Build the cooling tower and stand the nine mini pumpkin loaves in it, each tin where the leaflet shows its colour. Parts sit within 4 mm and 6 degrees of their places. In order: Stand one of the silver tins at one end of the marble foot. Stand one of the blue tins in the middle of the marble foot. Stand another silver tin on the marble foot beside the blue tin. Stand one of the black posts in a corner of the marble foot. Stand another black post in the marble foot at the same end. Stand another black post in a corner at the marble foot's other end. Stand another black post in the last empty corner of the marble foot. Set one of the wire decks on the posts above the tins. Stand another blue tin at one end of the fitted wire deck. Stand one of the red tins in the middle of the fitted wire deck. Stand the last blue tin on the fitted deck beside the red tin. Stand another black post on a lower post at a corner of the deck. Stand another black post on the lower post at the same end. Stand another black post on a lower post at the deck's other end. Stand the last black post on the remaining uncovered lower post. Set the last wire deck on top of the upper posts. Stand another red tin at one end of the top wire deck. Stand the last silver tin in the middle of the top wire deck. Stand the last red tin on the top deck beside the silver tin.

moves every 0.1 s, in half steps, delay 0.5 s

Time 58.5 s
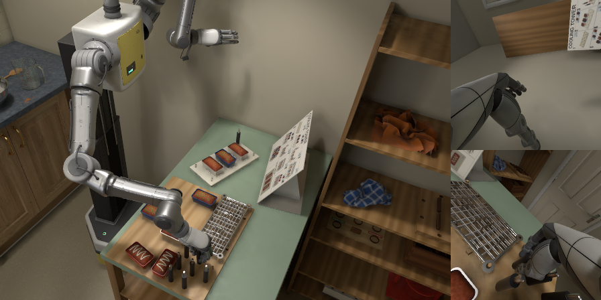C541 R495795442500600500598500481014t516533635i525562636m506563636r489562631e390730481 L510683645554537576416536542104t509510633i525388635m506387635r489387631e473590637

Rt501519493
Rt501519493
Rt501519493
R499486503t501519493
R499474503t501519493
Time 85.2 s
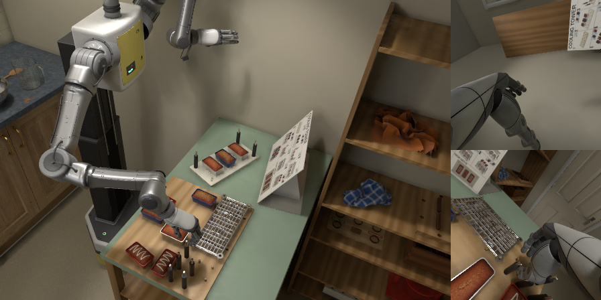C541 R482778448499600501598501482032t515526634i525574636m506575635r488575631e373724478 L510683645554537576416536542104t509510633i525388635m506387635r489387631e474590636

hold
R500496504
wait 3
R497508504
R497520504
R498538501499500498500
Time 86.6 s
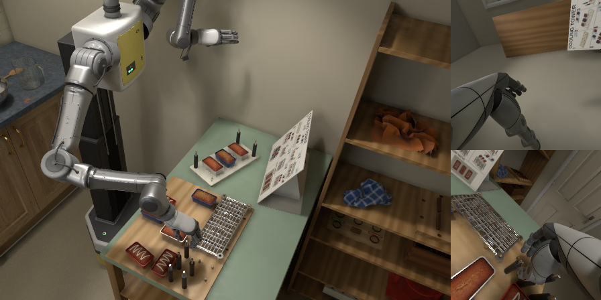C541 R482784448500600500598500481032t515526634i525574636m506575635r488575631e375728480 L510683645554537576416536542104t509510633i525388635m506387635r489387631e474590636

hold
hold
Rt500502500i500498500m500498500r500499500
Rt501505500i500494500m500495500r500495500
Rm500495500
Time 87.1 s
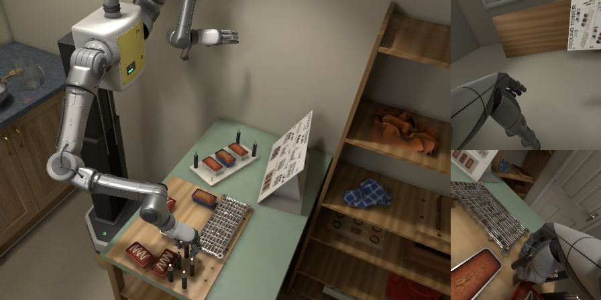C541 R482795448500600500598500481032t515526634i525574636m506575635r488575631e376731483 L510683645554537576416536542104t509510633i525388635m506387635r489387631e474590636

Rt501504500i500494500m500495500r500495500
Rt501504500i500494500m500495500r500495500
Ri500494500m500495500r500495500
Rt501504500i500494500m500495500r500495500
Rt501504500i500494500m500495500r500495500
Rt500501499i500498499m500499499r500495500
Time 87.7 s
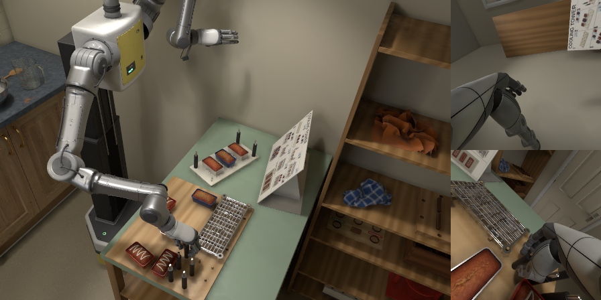C541 R482795448500600500598500481022t515531634i525568636m506569635r488570631e376731483 L510683645554537576416536542104t509510633i525388635m506387635r489387631e474590636

Rt501509497i499495497m500498498r500494500
Rt502517494i498492496m500496497
Rt502522493i498489496m500494498
Rt502520494m500494498
Rt501518494i498488496
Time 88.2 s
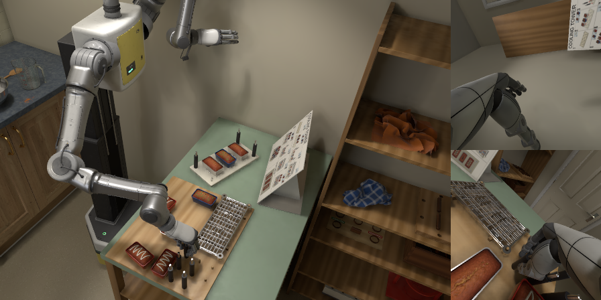C541 R482795448500600500598500481013t516534635i525561636m506564636r488562631e376731483 L510683645554537576416536542104t509510633i525388635m506387635r489387631e474590636

Rt501517494i498487495m500492497
Rt501517494
Rt501518494
R499496503t501518493
R499486503t501518493
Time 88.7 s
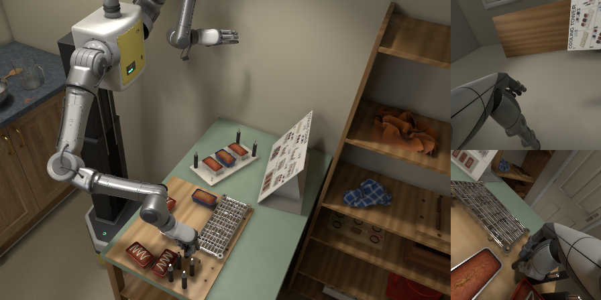C541 R482795448500600500598500481010t516537634i525562636m506565636r489558631e376731483 L510683644554537576416536542104t509510633i525388635m506387635r489387631e474590636

R499474503t501518493
R497464504t501518494
R497454504t501518494
R499444507t501518494
R501440515500502500500t501518494
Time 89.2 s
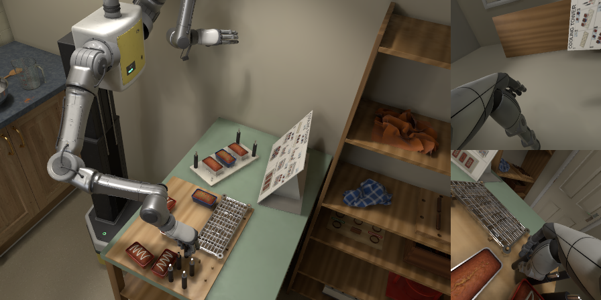C541 R482794448500600500598500481010t516537634i525561635m506564636r489558631e376731483 L510683645554537576416536542104t509510633i525388635m506387635r489387631e474590636

R507454537500504500500t501518494
R512472564500506500500t501518494
R516488587500510500500t501518494i498489496
R519494601500512500500t501518494
R522496607500512500500t501518494
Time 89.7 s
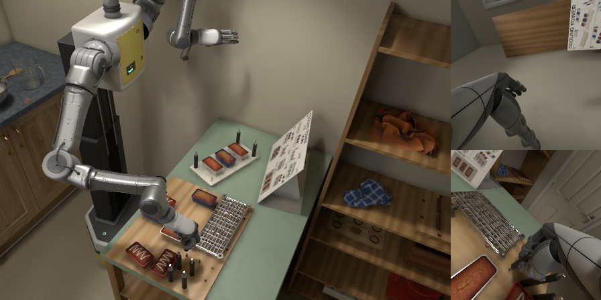C541 R483783449500600500598500481010t516537634i525561635m506564636r489558631e374728480 L510683645554537576416536542104t509510633i525388635m506387635r489387631e474590636

R523494608500510500500t501518493
R521494609502510499500t501518493m500492496
R521496609503512501500t501518494
R521496609501512502500t501517494
R521496609500510500500t501518494
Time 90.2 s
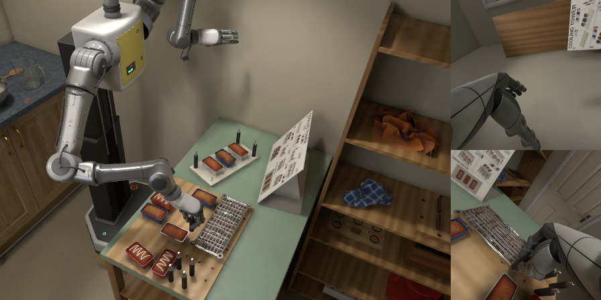C541 R487778469500600499596500473010t516537634i526561635m506564636r489558631e374734485 L510683645554537576416535542104t509510633i525388635m506387635r489387631e474590636

R521496609500510500500t501518494
R521496609500512500500t501518494
R521496609500512500500t501518494
R521494609500510500500t501518494
R520494608501510502500t501518494
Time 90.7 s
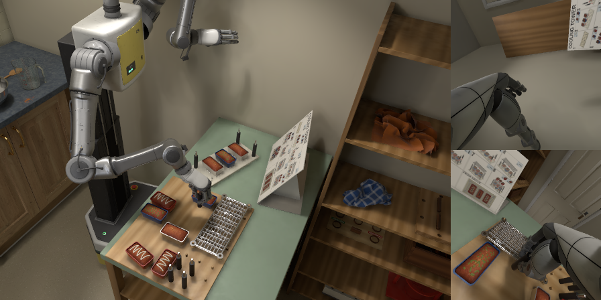C541 R493777498500600500593500462010t516537633i526561635m507564635r489558631e383747498 L510683644554537576416536542104t509510633i525388635m506387635r489387631e474590636

R520496603501510502500t501518494
R518502591500510500500t501518494
R515506574500508500500t501518494e537510546
R507516546t501518494
R501520522500502500500t501518494
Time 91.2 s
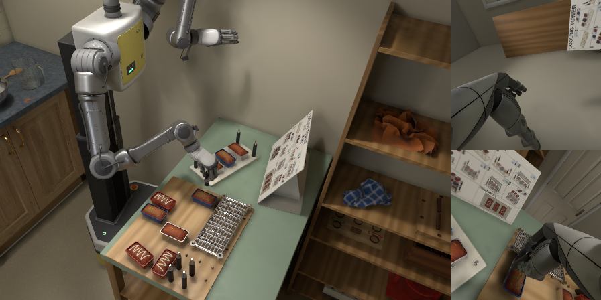C541 R500776530500600500588500452010t516537634i526561635m507564635r489558631e399759520 L510683645554537576416536542104t509510633i525388635m506387635r489387631e474590636

R499518507t501518494
R499510503t501518494
Rt501518494
Rt501518494
Rt501518494
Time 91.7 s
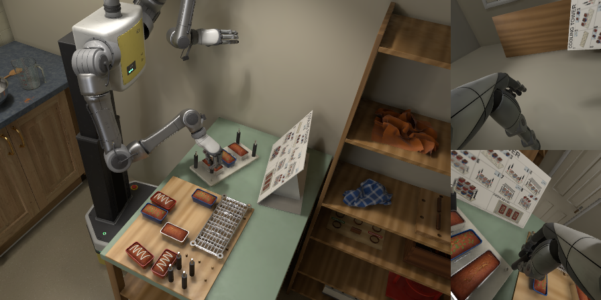C541 R503780546500600500584500446010t516537634i526561635m507564635r489558631e405762531 L510683645554537576416536542104t509510633i525388635m506387635r489387631e473590636

Rt501518494
Rt501518494
Rt501518494
Rt501518494
R497500499t501518494
Rt501518494
Rt501518494
Rt501518494
Rt501518494
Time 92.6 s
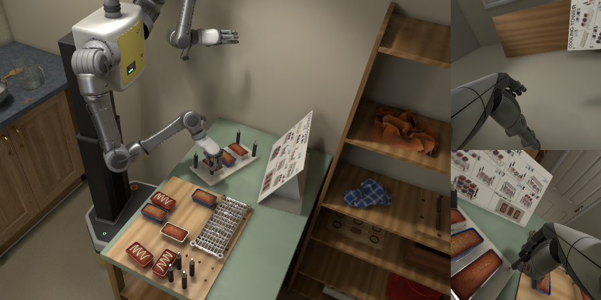C541 R504781547500600500584500446010t516537634i526561635m507564635r489558631e405762531 L510683645554537576416536542104t509510633i525388635m506387635r489387631e473590636

R499504503t501518494
R502514504t502518494
R501524502t502518494
R499530503t502518494
R498530501t502518494
R498526501t502518494
R498522501t502518494
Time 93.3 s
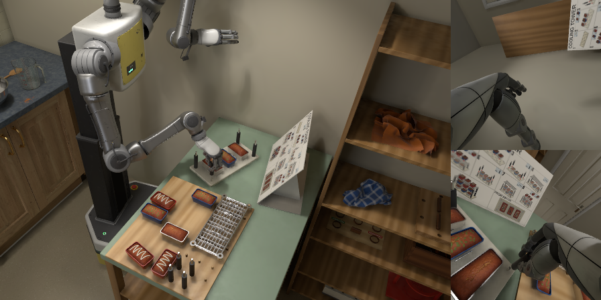C541 R504782546500600500584500446010t516537634i526561635m507564635r489558631e405762531 L510683645554537576416536542104t509510633i525388635m506387635r489387631e473590636

R498520501t502518494
R498514501t502518494
Rt502518494
Rt502518494
Rt502518494
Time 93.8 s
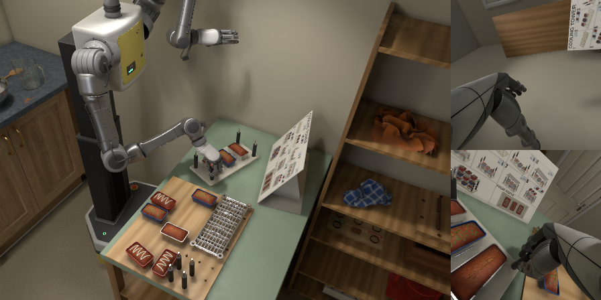C541 R504790546500600500584500446010t516537634i526561635m507564635r489558631e402763532 L510683645554537576416536542104t509510633i525388635m506387635r489387631e473590636

Rt502518494
Rt501509497i499494498m500496498
Rt500501500i500499500m500499500
Rt500499500i500501500m500501500r500501500
hold
Rt500500499i500501500m500501500r500502500
Rt500499500i500501500m500501500r500502500
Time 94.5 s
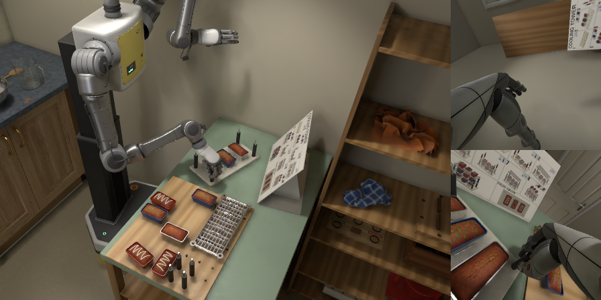C541 R504793546500600500584500446010t516537634i526561635m507564635r489558631e401763532 L510683645554537576416536542104t509510633i525388635m506387635r489387631e473590636

Rt499496500i500506500m500505500r500506500
Rt499492500i499511499m500508499r500512500
Rr500512500
Rt499497500i499505500m500503500r500509500
hold
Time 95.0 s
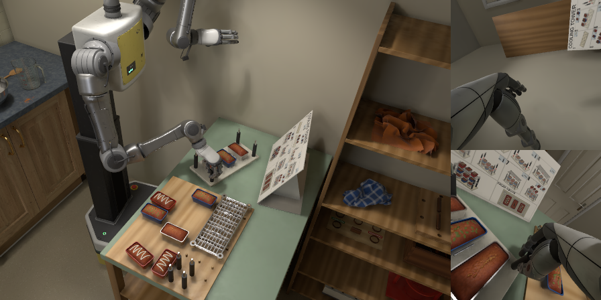C541 R504793546500600500584500446015t516534634i526563636m507566636r488559631e401763532 L510683645554537576416536542104t509510633i525388635m506387635r489387631e473590636

hold
R499492503
R499482503
R498462501e516496491
R498440501e525492491
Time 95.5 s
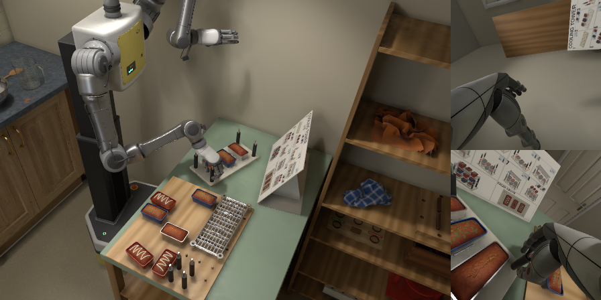C541 R504793546500600500584500446031t515527634i525574635m507574635r488573631e401763532 L510683645554537576416536542104t509510633i525388635m506387635r489387631e473590636

R499430498t499497500i500504500m500504500r500504500e530492493
R501434493t499493500i500508500m500508500r500508500
R504456477500498500500t498490500i500510500m500510500r500510500
R510486456t498489500i500511500m500511500r500511500
R513510436502496499500t498489500i500510500m500511500r500510500
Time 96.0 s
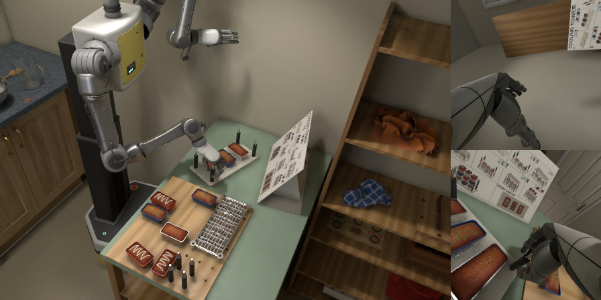C541 R504789546500600500584500446031t515527634i525574635m507574635r488574631e402763531 L510683645554537576416536542104t509510633i525388635m506387635r489387631e473590636

R515522416504496498500t498489500i500511500m500511500r500511500
R516528409504494495500t498489500i500511500m500510500r500511500
R517530406504494495500t498490500i500511500m500510500r500511500e481478444
R519528405504496495500t498490500i500510500m500510500r500510500e488476445
R521528406503496496500t498490500i500508500m500511500r500510500
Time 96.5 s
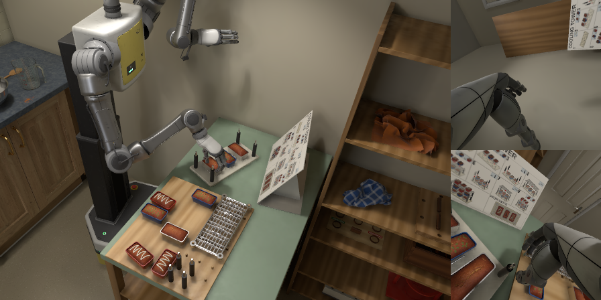C541 R506777539500600501585500447055t513516634i525586635m507586636r488587631e406760525 L510683645554537576416536542104t509510633i525388635m506387635r489387631e473590636

R520530407503496496500t498490499i500509500m500511500r500510500
R518528408504496495500t499490497i500511497m500511498r500511498
R517526415502496495500t499490495i500511495m499511495r500511496
R514522426502496495500t499489494i500511494m499511494r500509495
R510516447t499490495i500510494m500509494r500508495
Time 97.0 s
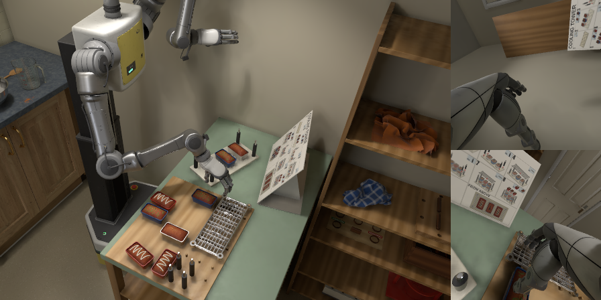C541 R511785514503600505587500452090t510498634i525604636m507603636r488604632e402755511 L510683644554537576416536542104t509510633i525388635m506387635r489387631e473590636

R507508462501498497500r500506496
R503504480
R500502491
R498500496
R500498500
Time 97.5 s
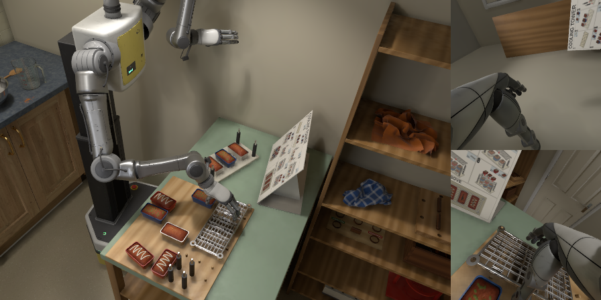C541 R516792491505600508589499455104t508482628i525621630m506622630r488621627e403749503 L510683644554537576416536542104t509510633i525388635m506387635r489387631e473590636

hold
hold
hold
hold
hold
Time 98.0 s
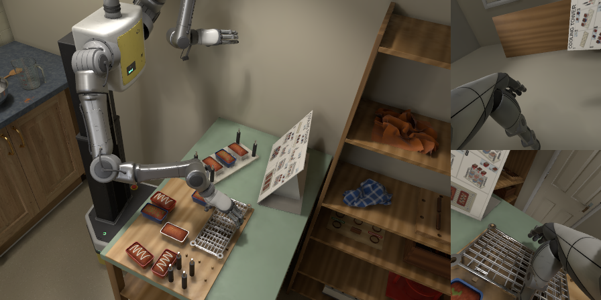C541 R517794487506599509590499456104t507478627i525625627m507625628r488626624e403748502 L510683645554537576416536542104t509510633i525388635m506387635r489387631e473590637

R497498504
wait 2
R499496503
hold
R499498503
R499506503
R499516503
R499528503
R496538502
R497532504
R497518504
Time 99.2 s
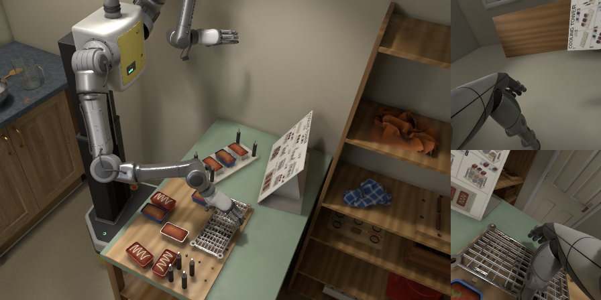C541 R517794487506599509590499456104t507478627i525625627m507625628r488626624e403748502 L510683645554537576416536542104t509510633i525388635m506387635r489387631e473590636

R498506501
hold
hold
R499496503t500501500i500498501m500499501r500498501
Ri500499500m499500500r500496502
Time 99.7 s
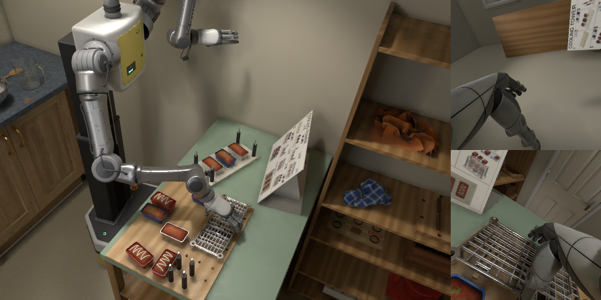C541 R517802487506599509590499456104t507478627i525625627m507625628r488626624e403750504 L510683645554537576416535542104t509510633i525388635m506387635r489387631e473590636

Rt500506502i500496501m500498500
Rt500501501i500500501m500499501r500499501
Rt500501500i500502499m501500500r500500501
Rt500508502i500497501m500498501
Rt500500499i500498501m500499501
Rt500502501i500499501
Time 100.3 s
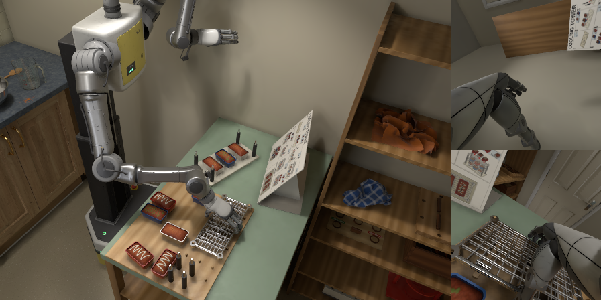C541 R517803487506599509590499456104t508480627i525623628m506624628r488623626e404750505 L510683645554537576416536542104t509510633i525388635m506387635r489387631e473590636

Rt499508503i500496502m500498501r500496502
Rt499518505i500491503m500495501r500498501
Rt499519504i499490503m500494501r500496502
Rt499517503i499490503r500495501
Rt499517503r500494502
Rt499517503
Rt499517503r500496501
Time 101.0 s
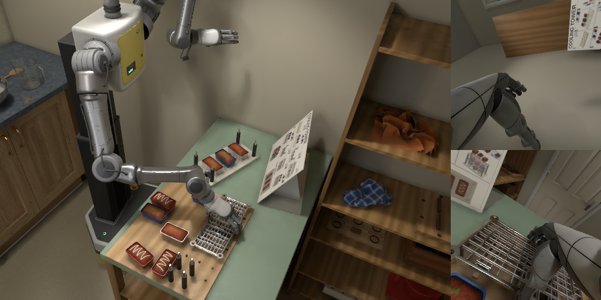C541 R517803487506599509590499456104t508485629i525622629m507622629r488622627e404750505 L510683645554537576416536542104t509510633i525388635m506387635r489387631e473590636

Rt499517503i500491503
Rt499517503
Rt499517503
Rt498517503r501497501
Rt499513503i500493503m500496501
Rt500504501i500498501m500499500r500499500
Rt500500499i500500499m500501500r499500500
Rt500500499i500501499m500501499r499501499
Rt500499499i500501499m500501499r500501499
Ri500501499m500501499r500501499
Rt500498500i500502499m500502499r500502499
hold
Rt500498500i500501500m500500499
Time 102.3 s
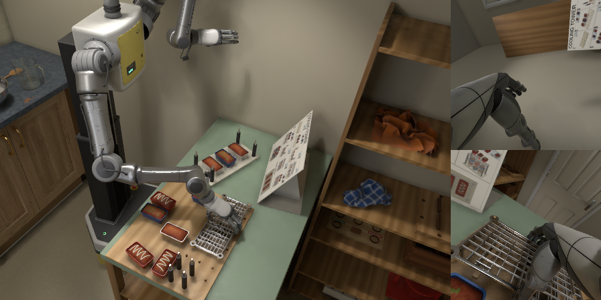C541 R517803487506599509590499456104t508486629i525621629m507622629r488621627e404750505 L510683645554537576416536542104t509510633i525388635m506387635r489387631e473590636

R499500503t499496499m500501500r500502498
R499502503t499495498
Ri500501500
hold
Rt500501500i500499501m500499501r501499501
Rt500501500i499499500m499500500r501497503
Rt500506502i499496502m500498501
Rt500501501i500499501r500499500
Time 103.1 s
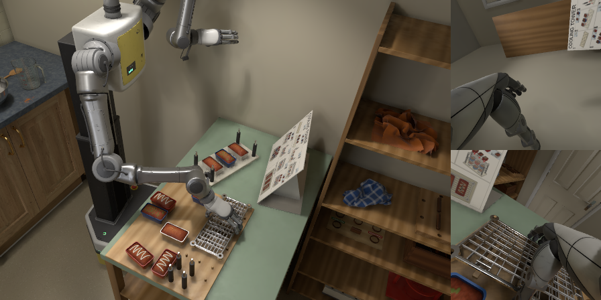C541 R517803487506599509590499456104t508480628i525624628m507625628r488625624e404750505 L510683645554537576416536542104t509510633i525388635m506387635r489387631e473590636

Rt500503501i500499500r500499500
Rt500510503i500495502m500497501
Rt500512503i500494502m500497501r500498502
Rt499515504i500491503m500495501r500496503
Rt499517503i499490503m500495501
Rt499517503i499490503m500495501r500496501
Rt499517503r500495501
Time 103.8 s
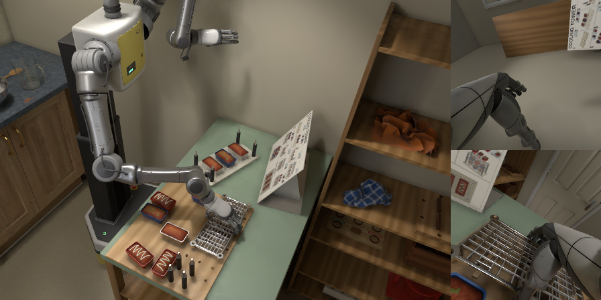C541 R517803487506599509590499456104t508482628i525622629m507623629r489623625e404750505 L510683645554537576416536542104t509510633i525388635m506387635r489387631e473590636

Rt499516503m500495501
Rt499517503r500497501
Rt499517503
Rt499517503
Rt498517503
R496492502t498517503
R496486502t498517503
R496476502t498516503i500490503
R497470504t498516503
R497472504t498516503
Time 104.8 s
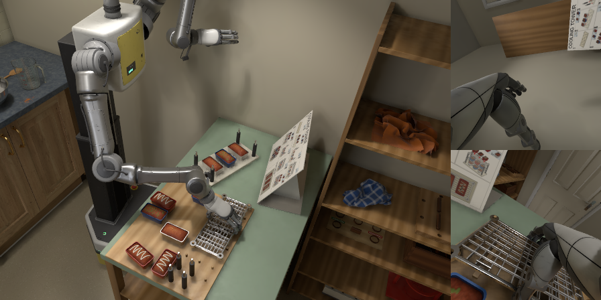C541 R517803487506599509590499456104t509487630i525620629m507621630r489621627e404750505 L510683645554537576416536542104t509510633i525388635m506387635r489387631e473590636

R499478503t498517503
R499486503t498517503
R499492503t498517503
Rt498517503
Rt498517503
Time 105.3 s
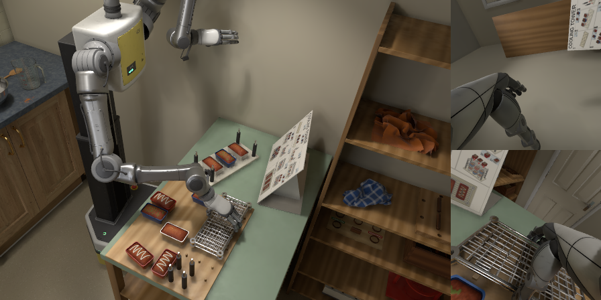C541 R517799487506599509590499456104t509487630i525620630m507620630r489620627e403750504 L510683644554537576416535542104t509510633i525388635m506387635r489387631e473590636

R499494503t498517503
R499484503t498517503
R499468503t498517503
R496442502t498517503e505480477
R497418504500498500500t498517503
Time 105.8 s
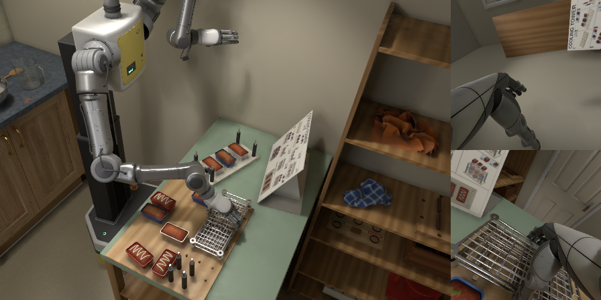C541 R517797487506599509590499456104t509487630i525620630m507620630r489620627e403749503 L510683644554537576416535542104t509510633i525388635m506387635r489387631e473590636

R499410514500488500500t498517503
R499418528500478500500t498517503
R500446537500470500500t498517503
R500476541500464500500t498517503
R499490544500462500500t498517503
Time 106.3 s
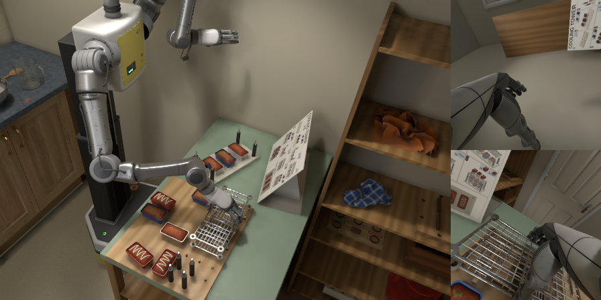C541 R517786487506599509590498456104t509487630i525620630m507620630r489620627e403746499 L510683645554537576416535542104t509510633i525388635m506387635r489387631e474590636

R500494546500462500500t498517503
R500494546500462500500t498517503
R500494546500462500500t497517503
R499494544500462500500t497516503r501497501
R497494545502462499500t497516503
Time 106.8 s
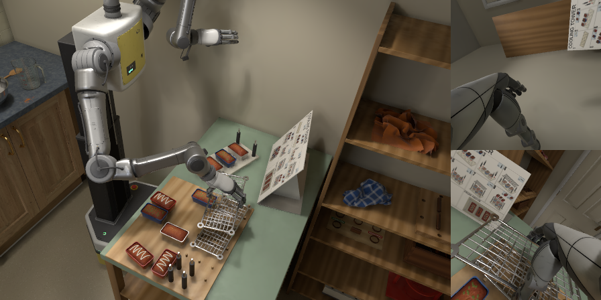C541 R517775495504599509598498479104t509487630i525620630m507620630r489620627e403741493 L510683645554537576416536542104t509510633i525388635m506387635r489387631e474590636

R499494544502462499500t497517502i499490503
R499496544500462500500t497517502
R500494546500464500500t497517502
R498494547500464500500t497516503r500497501
R500494546500462500500t497515503m500494502
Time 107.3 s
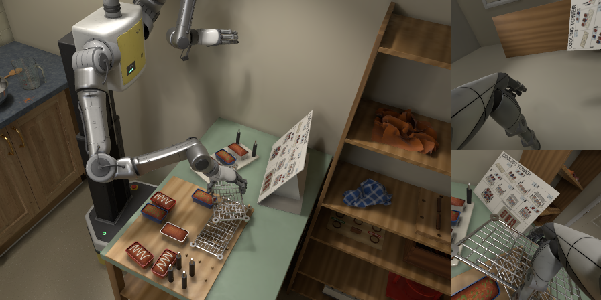C541 R517774508500600510598498518104t508486630i525620630m507620630r489620627e406735487 L510683645554537576416536542104t509510633i525388635m506387635r489387631e474590636

R499496544500462500500t497516503
R499494544500464500500t497517503m500495501
R500494546502464499500t497517503
R500494546500464500500t497517503
R498494547500462500500t497517503
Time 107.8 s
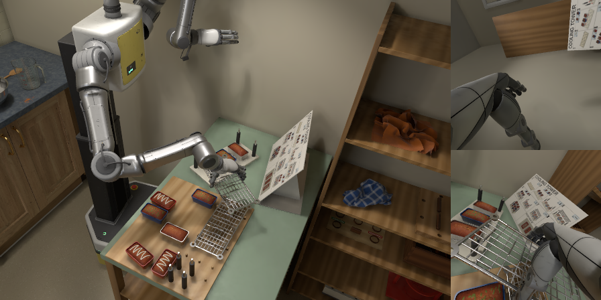C541 R517774519496600509586499551104t508486630i525620630m507620630r489620628e412730485 L510683645554537576416536542104t509510633i525388635m506387635r489387631e474590636

R497494545500462500500t497517503
R497494545500464500500t497517503
R499494544500464500500t498517503
R500494546500464500500t498517503
R498494547500464500500t498517503
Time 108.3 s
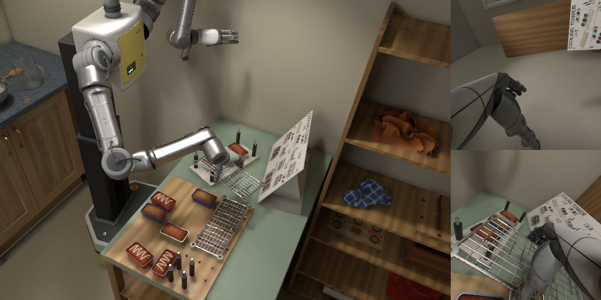C541 R517773530494600507566498576104t508486630i525619630m507620630r489620628e419727486 L510683644554537576416536542104t509510633i525388635m506387635r489387631e473590636

R497494545500464500500t498517503
R499494544499464498500t498517503
R500494546499464498500t498517503
R498496547500462500500t498517503
R497496545500462500500t498517503
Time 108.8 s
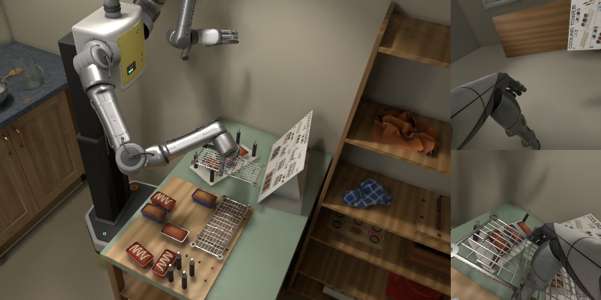C541 R517773543492600504532498595104t508486630i525619630m507620630r489620628e432724491 L510683645554537576416536542104t509510633i525388635m506387635r489387631e473590636

R497494545500464500500t498517503m499496501
R498494547500464500500t498517503
R497494545498464501500t498517503
R497494545498464501500t498517503
R497494545499464498500t498517503
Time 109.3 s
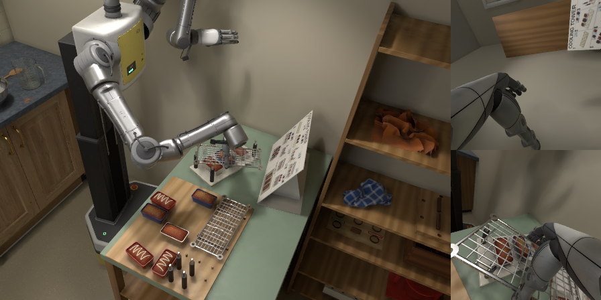C541 R517773554492600501497498600104t508486630i525619630m507620630r489620628e444722498 L510683645554537576416536542104t509510633i525388635m506387635r489387631e473590636

R498496547499462498500t497517503m500495501
R498494547500462500500t497517503
R499494544500464500500t497517503
R498498538500468500500t497517503
R498504533499474498500t497517503
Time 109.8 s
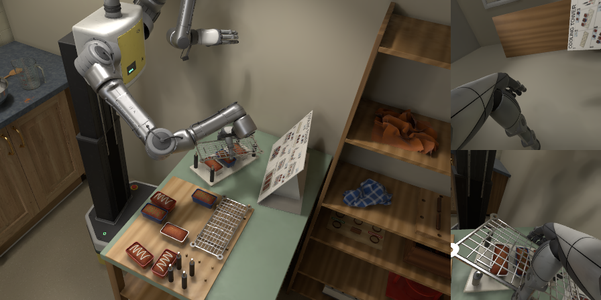C541 R517772565491600498466499594104t508486630i525619630m507620630r489620628e453720506 L510683645554537576416536542104t509510633i525388635m506387635r489387631e473590636

R496514523499484498500t497517503
R497520511500492500500t497517503
R497518504t497517503
R496510502t497517503
Rt497517503
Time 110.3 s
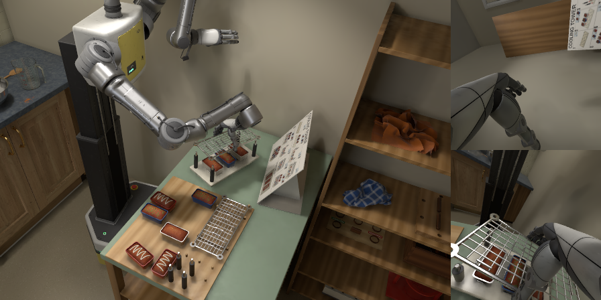C541 R517772576493600495436499577104t508486630i525619630m507620630r489620628e464717520 L510683645554537576416536542104t509510633i525388635m506387635r489387631e473590636

Rt497517503
Rt497517503
Rt497517503
Rt497517503r500498501
Rt497517503
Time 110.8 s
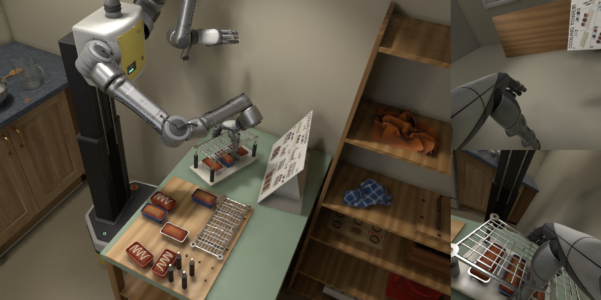C541 R517777578493600495433499574104t508486630i525619630m507620630r489620628e465718523 L510683645554537576416536542104t509510633i525388635m506387635r489387631e473590636

Rt497517503
R497498499t497517503r500497501
Rt497517503
Rt497517503
R498496501t497517503
Rt497517503
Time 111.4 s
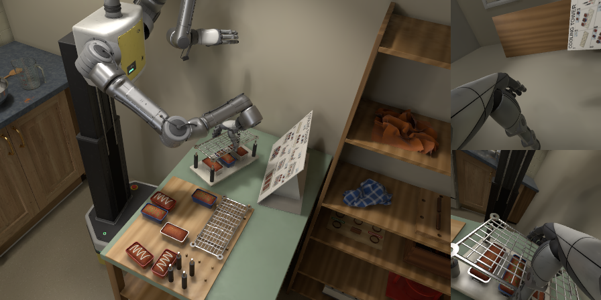C541 R517776578493600495433499574104t508486630i525619630m507620630r489620628e465718523 L510683645554537576416536542104t509510633i525388635m506387635r489387631e473590636

R498502501501500497500t497517503
R497512499503500496500t497517503
R497520499504500495500t497517503
R497524499t497517503
R496526500t497517503
R496524502t497517503
R499522503t497517503i500490504
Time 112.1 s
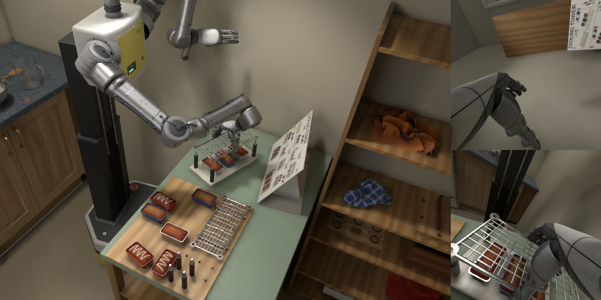C541 R517778577494600496433499574104t508486630i525619630m507620630r489620628e464719522 L510683645554537576416536542104t509510633i525388635m506387635r489387631e473590636

R498518501t497517503
R496512502t497517503
Rt497517503
Rt497517503
Rt497517503
